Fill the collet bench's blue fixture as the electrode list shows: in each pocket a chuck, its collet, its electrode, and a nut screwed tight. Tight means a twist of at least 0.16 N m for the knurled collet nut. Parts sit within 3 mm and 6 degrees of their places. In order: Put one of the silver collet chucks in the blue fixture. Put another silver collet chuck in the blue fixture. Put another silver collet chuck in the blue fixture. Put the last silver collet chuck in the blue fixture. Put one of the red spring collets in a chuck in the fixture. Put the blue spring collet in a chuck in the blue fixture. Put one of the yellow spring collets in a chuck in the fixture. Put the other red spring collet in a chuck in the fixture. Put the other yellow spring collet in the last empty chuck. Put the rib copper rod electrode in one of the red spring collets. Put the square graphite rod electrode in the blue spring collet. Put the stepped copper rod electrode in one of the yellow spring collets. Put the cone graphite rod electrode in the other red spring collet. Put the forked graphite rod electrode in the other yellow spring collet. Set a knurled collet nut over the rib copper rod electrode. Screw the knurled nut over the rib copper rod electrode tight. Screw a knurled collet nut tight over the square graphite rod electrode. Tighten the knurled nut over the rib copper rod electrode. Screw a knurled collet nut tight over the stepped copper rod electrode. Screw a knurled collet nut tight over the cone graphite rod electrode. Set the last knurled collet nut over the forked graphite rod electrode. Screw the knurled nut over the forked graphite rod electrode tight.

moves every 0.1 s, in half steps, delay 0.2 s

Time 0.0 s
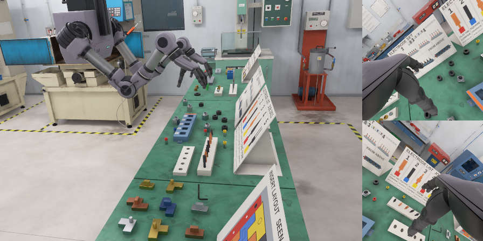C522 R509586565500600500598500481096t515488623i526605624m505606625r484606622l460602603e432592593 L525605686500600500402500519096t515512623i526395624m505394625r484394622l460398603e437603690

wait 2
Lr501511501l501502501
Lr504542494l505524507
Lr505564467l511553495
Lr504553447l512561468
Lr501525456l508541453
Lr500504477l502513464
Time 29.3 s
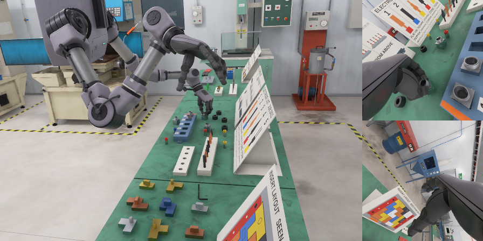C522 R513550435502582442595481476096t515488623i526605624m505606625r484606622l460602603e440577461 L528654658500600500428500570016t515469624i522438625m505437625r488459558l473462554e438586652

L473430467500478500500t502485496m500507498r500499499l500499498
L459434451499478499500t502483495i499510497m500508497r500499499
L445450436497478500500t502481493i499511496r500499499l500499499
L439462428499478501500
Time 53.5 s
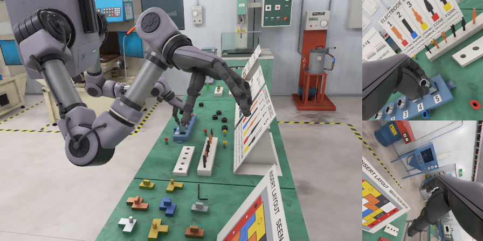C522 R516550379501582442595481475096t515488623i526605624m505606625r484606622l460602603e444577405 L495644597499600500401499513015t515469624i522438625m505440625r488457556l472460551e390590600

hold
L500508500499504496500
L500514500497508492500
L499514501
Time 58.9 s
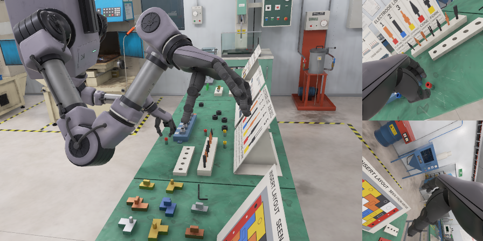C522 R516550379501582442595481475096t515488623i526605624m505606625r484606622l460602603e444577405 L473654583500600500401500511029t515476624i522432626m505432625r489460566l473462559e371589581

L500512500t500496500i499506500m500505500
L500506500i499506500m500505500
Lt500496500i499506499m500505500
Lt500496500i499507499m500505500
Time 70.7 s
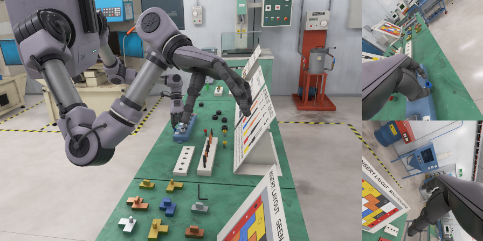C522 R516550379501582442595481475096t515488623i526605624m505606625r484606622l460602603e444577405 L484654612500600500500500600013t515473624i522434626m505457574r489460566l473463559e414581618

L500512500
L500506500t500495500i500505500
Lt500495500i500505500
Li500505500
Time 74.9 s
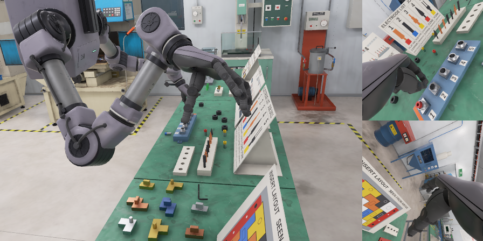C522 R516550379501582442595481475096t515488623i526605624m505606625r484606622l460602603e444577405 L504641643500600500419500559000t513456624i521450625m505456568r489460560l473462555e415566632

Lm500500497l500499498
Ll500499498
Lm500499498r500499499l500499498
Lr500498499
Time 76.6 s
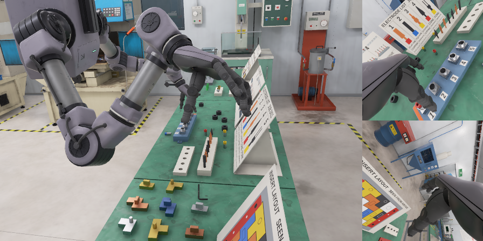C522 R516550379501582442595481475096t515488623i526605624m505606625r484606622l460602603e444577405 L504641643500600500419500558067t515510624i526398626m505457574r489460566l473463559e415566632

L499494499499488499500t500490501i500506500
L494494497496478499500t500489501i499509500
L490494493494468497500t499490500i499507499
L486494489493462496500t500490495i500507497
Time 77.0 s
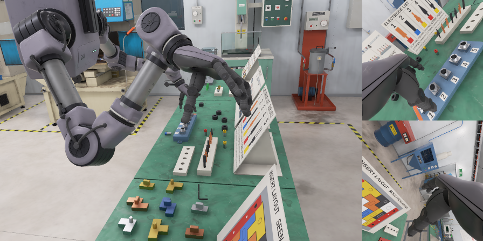C522 R516550379501582442595481475096t515488623i526605624m505606625r484606622l460602603e444577405 L504641643501600498414502551057t515503624i525405626m505457574r489460566l473463560e412564634

L483496486492462497500t500489490i499508493
L483496483492462497500t500489486i499510489
L480498480493462496500t500490488i499510486
L476498476493462496500t500490493i499510490
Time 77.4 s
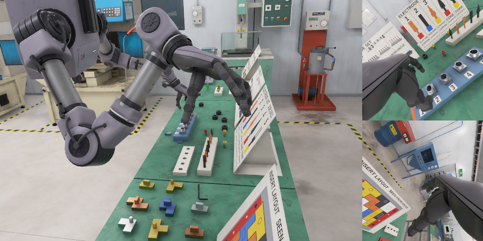C522 R516550379501582443595481475096t515488623i526605624m505606625r484606622l460602603e444577405 L500639640504600494403505525037t515489616i524416619m505457574r489460566l473463560e403559637

L472500472492462497500t500490497i499509495
L472500469492462497500t500496499i500502499
L469502469493462496500t501497499i500505499m500500499r500500499l500500499
L467504467492460494500t500501500i500501500m500500501r500500501l500499500
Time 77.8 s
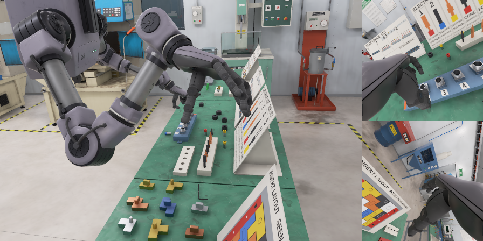C522 R516550379501582443595481475096t515488623i526605624m505606625r484606622l460602603e444577405 L495639634508599490400508497021t515478609i523427610m505457574r489460566l473463560e393559635

L467506467492460494500t500498500i500505500l500499500
L467506467492460497500t500497499i500504499m500499500r500500499l500500499
L469508469492462497500t500501500i500501500m500499500r500500499l500501500
L470508470493462496500t500501500i500501500r500500499
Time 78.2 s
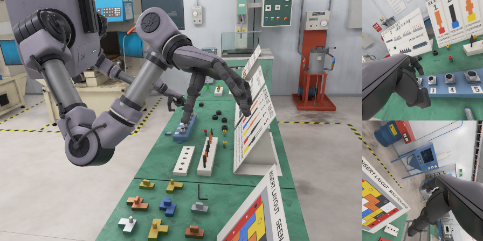C522 R516550379501582442595481475096t515488623i526605624m505606625r484606622l460602603e444577405 L488640627515598488406510468018t516477608i523431609m505457574r489460566l473462559e382564629

L469510469493460496500t500497500i500504499m500500499r500500499l500500499
L469512469493462499500t500500501i500501500m500501500r500500501l500500501
L469514469493462499500t500498500i500502500l500499500
L470516470492462497500t500501500i500498501m500500501l500500501
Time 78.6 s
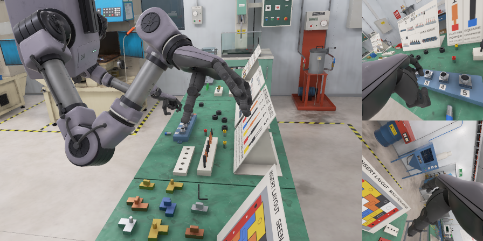C522 R516550379501582442595481475096t515488623i526605624m505606625r484606622l460602603e444577405 L482642621521597487419510442015t516475608i523434609m505456573r489460565l473462559e374571618

L473518473492462497500
L476520476492462497500
L479520479493462496500i500499500
L482520482494464497500
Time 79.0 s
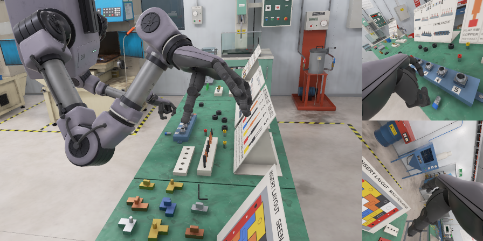C522 R516550379501582442595481475096t515488623i526605624m505606625r484606622l460602603e444577405 L476645615526596488439507421017t516476608i523432609m505456574r489460566l473462560e369580602

L484522484493464499500
L489522486492462497500
L493520490493462496500
L493520493494462497500
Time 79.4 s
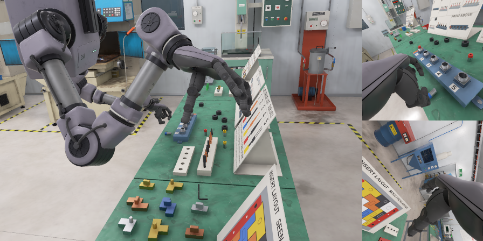C522 R516550379501582442595481475096t515488623i526605624m505606625r484606622l460602603e444577405 L473650611531595491464503407017t516476608i523432609m505456574r489460566l473462560e369586588

L494518494493462499500
L497514497492462497500
L499512499492462497500
L499510499494468497500
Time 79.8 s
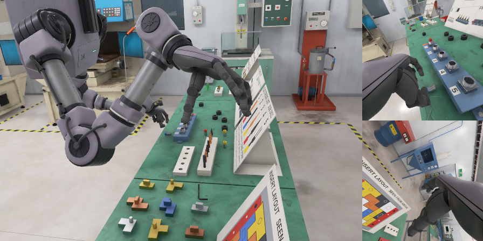C522 R516550379501582442595481475096t515488623i526605624m505606625r484606622l460602603e444577405 L472653610536593496492498400017t516476608i523432609m505456574r489460566l473462560e373591579

L500506497496476499500
L500504500497484500500
L500502500499490501500
hold
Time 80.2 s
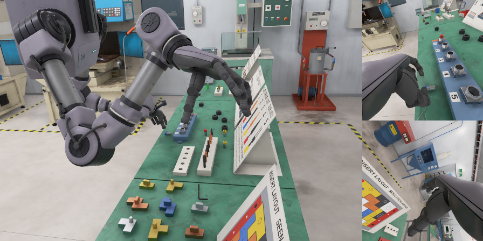C522 R516550379501582442595481475096t515488623i526605624m505606625r484606622l460602603e444577405 L472655610538593499511495401017t516476608i523432609m505456574r489460566l473462560e377593575

hold
hold
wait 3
L500510500499498499500
L500524500499496499500
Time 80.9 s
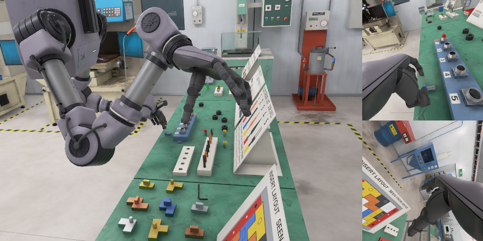C522 R516550379501582442595481475096t515488623i526605624m505606625r484606622l460602603e444577405 L471655610537593500513495401017t516476608i523432609m505456574r489460566l473462560e377594575

L500536500501496499500
L500542500501496499500
L497540500
L499532501
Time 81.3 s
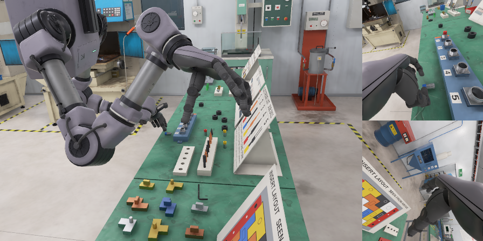C522 R516550379501582442595481475096t515488623i526605624m505606625r484606622l460602603e444577405 L472661610538593501515495401017t516476608i523432609m505456574r489460566l473462560e379595574

L500522500
L500514500
L500508500
hold
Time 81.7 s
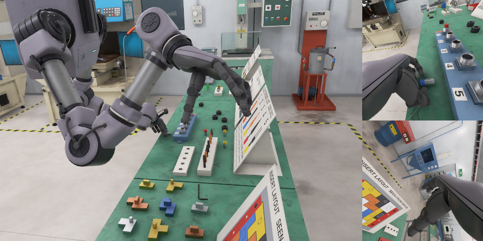C522 R516550379501582442595481475096t515488623i526605624m505606625r484606622l460602603e444577405 L471667610538592501516495401017t516476608i523432609m505456574r489460566l473462560e381595573

L500500500
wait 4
L499500501
hold
hold
hold
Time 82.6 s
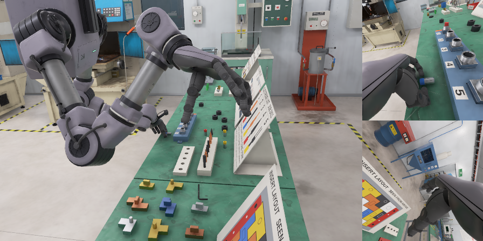C522 R516550379501582442595481475096t515488623i526605624m505606625r484606622l460602603e444577405 L471668610538592501516495401017t516476608i523432609m505456574r489460566l473462560e381595573

L499500499500498500500t500497500i500503500
Lt500495500i500505500
hold
Li500505500
L501500501500502500500i500505500
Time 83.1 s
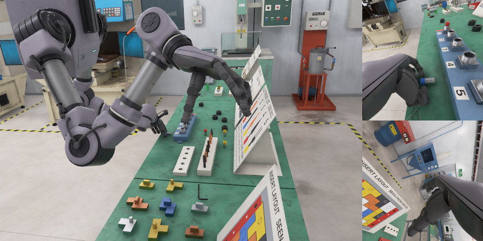C522 R516550379501582442595481475096t515488623i526605624m505606625r484606622l460602603e444577405 L471668610538592501517495402011t516472608i522436609m505456574r489460566l473462560e381595573

Lt500499500i500505500
L500500500t500498500i500505500
Lt500497500i500505500
Lt500496500i500502500
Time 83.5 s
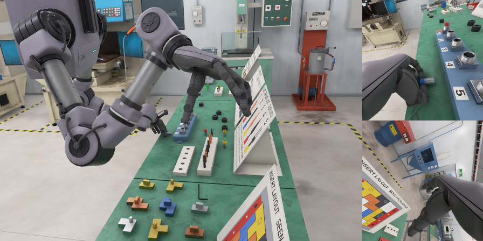C522 R516550379501582442595481475096t515488623i526605624m505606625r484606622l460602603e444577405 L471667610538592501516495401007t516470608i522441609m505456574r489460566l473462560e381595573

Lt500497499i500503498m500500499r500500499l500500499
Lt501492496i500507495m500500497r500500497l500500497
Lt501488495i499511493
Lm500500497r500500497
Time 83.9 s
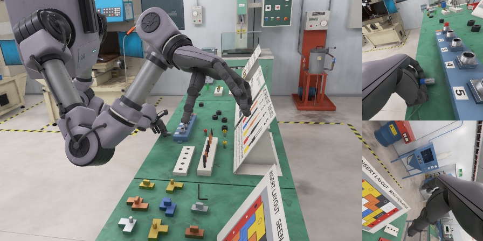C522 R516550379501582442595481475096t515488623i526605624m505606625r484606622l460602603e444577405 L471667610538592501516495401004t516469608i522443609m505456573r489460565l473462559e381595573

Lt502488495i499511494m500500497r500500497l500500498
Li499511495m500500497l500500498
L500500500m500500497r500500497l500500498
L500498500m500500497r500500497l500500498
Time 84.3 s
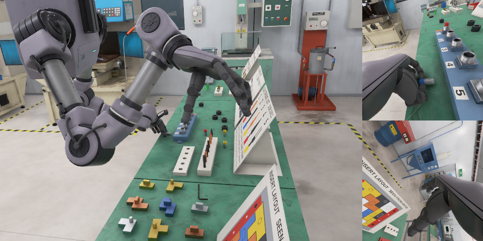C522 R516550379501582442595481475096t515488623i526605624m505606625r484606622l460602603e444577405 L471667610538592501516495401003t514468607i522444608m505456569r489460561l473462556e381595573

L500494500
L500490500m500500497r500499497l500499498
L500488500
L500486500i499511493m500500497l500499498
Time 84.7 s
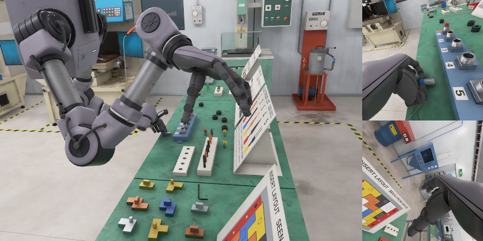C522 R516550379501582442595481475096t515488623i526605624m505606625r484606622l460602603e444577405 L471666610538592501516494401003t514468608i522444609m505456566r488459558l473462554e380595573

L500482500m500499498r500499499
L500480500
L500482500t503490496i499509494m500499499r500498499l500499499
L500482500t503494498i500506497
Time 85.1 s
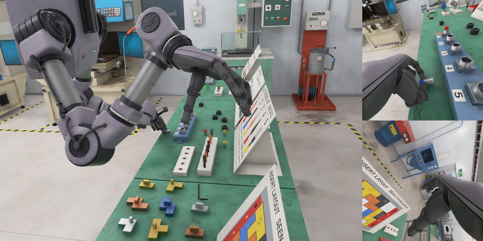C522 R516550379501582442595481475096t515488623i526605624m505606625r484606622l460602603e444577405 L471663610538592501516494401003t514468608i522444609m505455563r488458556l473461552e379594574

Lt503495498i500505497l500499499
hold
L500500500l500499500
hold
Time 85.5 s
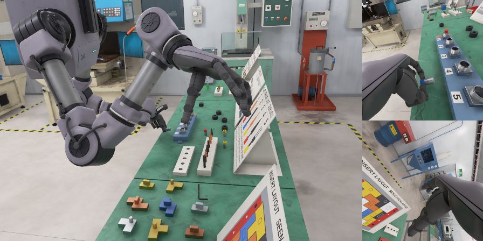C522 R516550379501582442595481475096t515488623i526605624m505606625r484606622l460602603e444577405 L471660610538592501516495401004t516468608i522444610m505455563r488457556l472460551e379594574

hold
L500496500506504503500
L503492500511510508500
L504486499518518513500
L504482499523522514500
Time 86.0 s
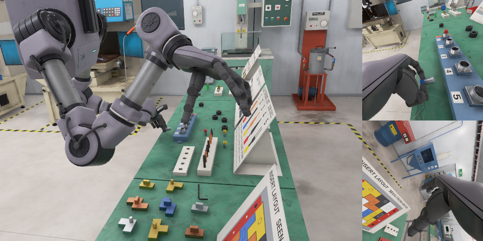C522 R516550379501582442595481475096t515488623i526605624m505606625r484606622l460602603e444577405 L471660610537593503514497401004t516468608i522444610m505455563r488457556l472459551e379594573

L503478500524522516500
L506476503524522516500
L511472506524524516500
L516470510525524514500
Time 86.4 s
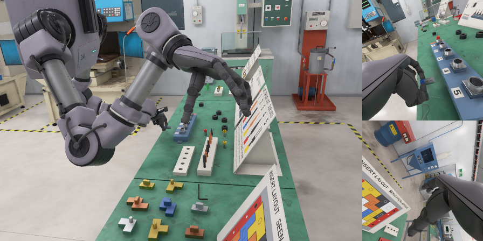C522 R516550379501582442595481475096t515488623i526605624m505606625r484606622l460602603e444577405 L472656611527595513498514401004t516468608i522444610m505455563r488457556l472459551e379595571

L518468516525524514500
L520470520524522516500t501495498
L524470524524522516500
L528474525524524516500t501494497i499506496
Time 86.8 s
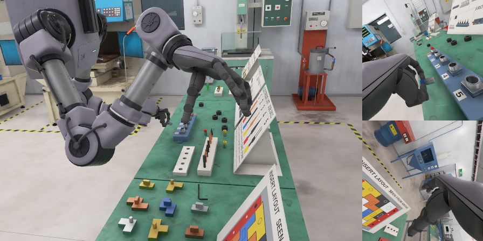C522 R516550379501582442595481475096t515488623i526605624m505606625r484606622l460602603e444577405 L475649614520594527478531408004t516468608i522444610m505455563r488457556l472459551e380595572

L530478527524524516500t501495498i499505497
L530482530525524514500
L530484530525524514500
L530486530524522516500
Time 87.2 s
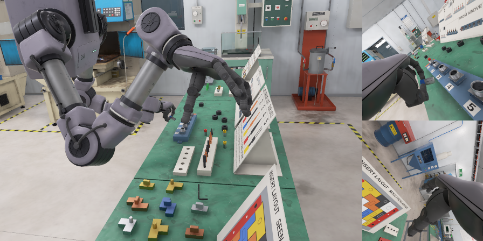C522 R516550379501582442595481475096t515488623i526605624m505606625r484606622l460602603e444577405 L480644620515590540458543420004t515468608i522444609m505455563r488457556l472459551e383595578

L531488531524522516500
L533492533524524516500
L531494531524524516500
L531494531524524516500
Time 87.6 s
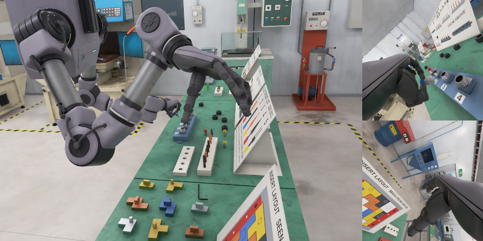C522 R516550379501582442595481475096t515488623i526605624m505606625r484606622l460602603e444577405 L487641627512583554440550437004t515468608i522444609m505455563r488457556l472459551e387595584

L530496530523524514500
L530498530524524513500
L527502530525524514500
L524502527524522516500t502494498i500506497
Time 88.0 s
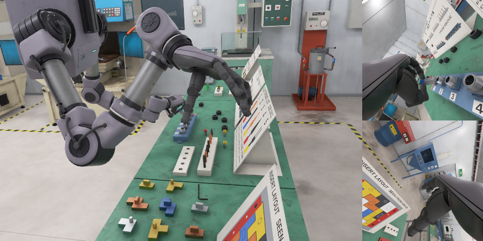C522 R516550379501582442595481475096t515488623i526605624m505606625r484606622l460602603e444577405 L494639634514574566425552459004t515468608i522444609m505455563r488457556l472459551e391594591

L523502523524522516500t502493497i500507496
L520504520524524516500
L516506518524524516500t501494498i499506497
L514506517524524516500t501493498i499507497
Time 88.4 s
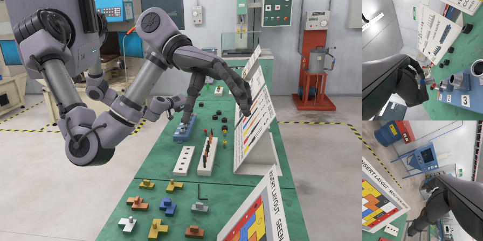C522 R516550379501582442595481475096t515488623i526605624m505606625r484606622l460602603e444577405 L499639640518562576414548482004t516468608i522444609m505455563r488457556l472459551e394592597

L514506514521524516500
L511506514524524516500
L507508510524524516500t502492497i499507495
L504508507521522516500i499508495
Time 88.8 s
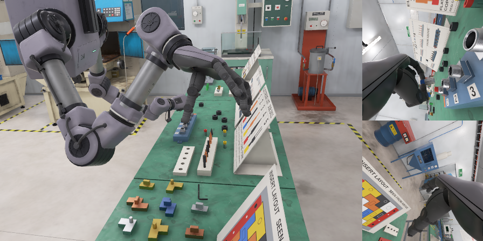C522 R516550379501582442595481475096t515488623i526605624m505606625r484606622l460602603e444577405 L503640644526550583408538506003t515468608i522444610m505455563r488457556l472459551e395590603

L501508504517518511500t502491496
L500506503511512508500t502492497
L500504500507508504500t502493497i500506496
L500500500503504503500
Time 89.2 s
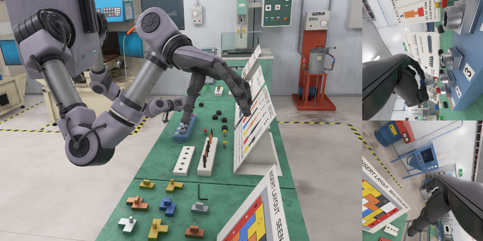C522 R516550379501582442595481475096t515488623i526605624m505606625r484606622l460602603e444577405 L504642645534540585407527524003t515468608i522444610m505455563r488457556l472459551e395587607

hold
L500500500
L500500500500500500500
hold
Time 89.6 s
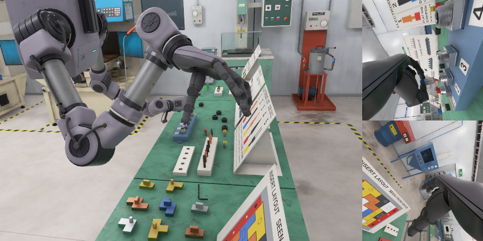C522 R516550379501582442595481475096t515488623i526605624m505606625r484606622l460602603e444577405 L504642645535539585407524527003t516468608i522444610m505455563r488457556l472459551e395587607

hold
L504506499503500506500
L507512496506500511500
L507510493507500513500
L504508496506500508500
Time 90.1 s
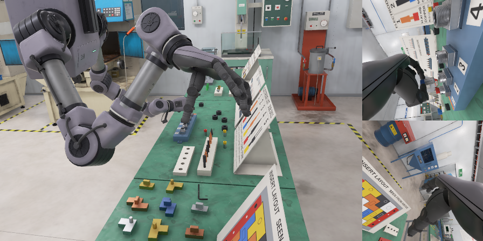C522 R516550379501582442595481475096t515488623i526605624m505606625r484606622l460602603e444577405 L504643645534538586406520528003t516468608i522444610m505455563r488457556l472459551e396588606

L501504499503500506500
hold
L500500500500500500500
hold
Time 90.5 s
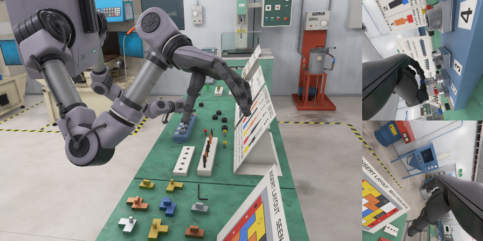C522 R516550379501582442595481475096t515488623i526605624m505606625r484606622l460602603e444577405 L505644644532538587405515528003t516468608i522444610m505455563r488457556l472459551e397589605

hold
L501502499
L501504499
L500506500
L500506500
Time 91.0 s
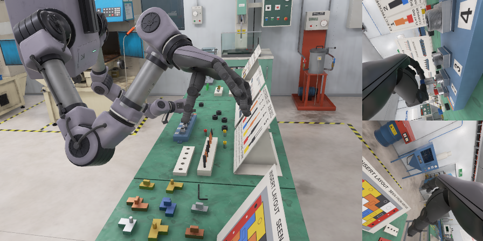C522 R516550379501582442595481475096t515488623i526605624m505606625r484606622l460602603e444577405 L505644644532537587405515528003t516468608i522444610m505455563r488457556l472459551e397589605

L500506500
L500506500
L500506500
L500506500
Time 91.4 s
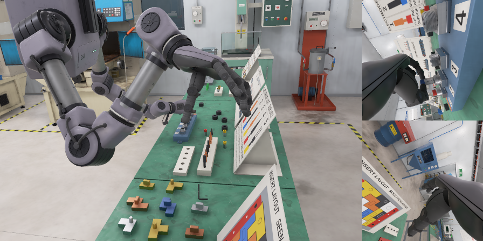C522 R516550379501582442595481475096t515488623i526605624m505606625r484606622l460602603e444577405 L505646644532537587405515528003t516468608i522444610m505455563r488457556l472459551e398589604

L500504500
L500502500
hold
hold
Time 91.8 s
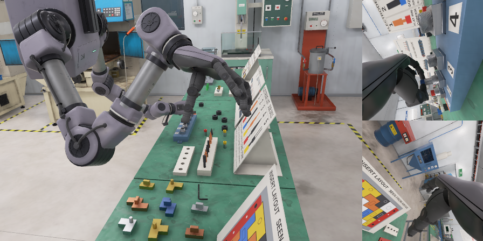C522 R516550379501582442595481475096t515488623i526605624m505606625r484606622l460602603e444577405 L505647644532537587405515528003t516468608i522444610m505455563r488457556l472459551e398589604

L500508500
L500514500
L501516499
L500514500
L500510500
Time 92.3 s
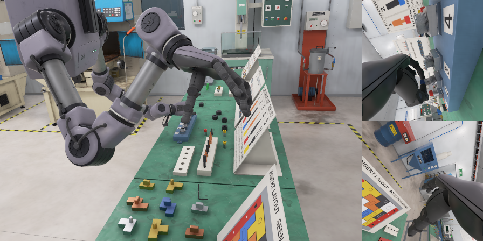C522 R516550379501582442595481475096t515488623i526605624m505606625r484606622l460602603e444577405 L505649644532537587405515528003t516468608i522444610m505455563r488457556l472459551e399590604

L500508500
hold
Li500507496
Lt502491497i500508496
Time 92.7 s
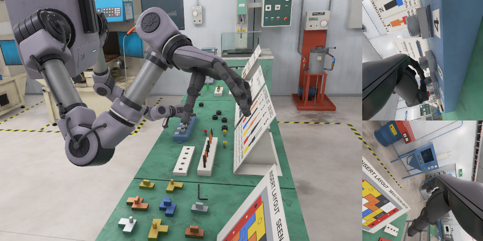C522 R516550379501582442595481475096t515488623i526605624m505606625r484606622l460602603e444577405 L505651644532537587405515528004t515468608i522444609m505455563r488457556l472459551e400590603

Lt502490497i499509495
Lt501492497i499507496
Lt501497499i500503499
L500502500500498500500t500501500i500499500
hold
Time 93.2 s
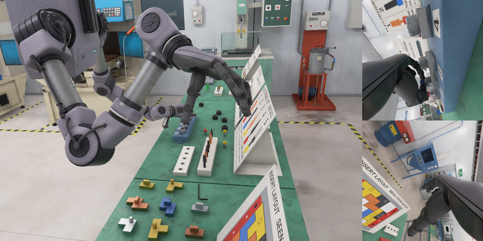C522 R516550379501582442595481475096t515488623i526605624m505606625r484606622l460602603e444577405 L505651644532537587405515528004t515468608i522444610m505455563r488457556l472459551e400590603

Lt500501500i500498500
Lt500501500
Lt500503500i500496501
Lt501507500i501489501m500501503r500501503l500501502
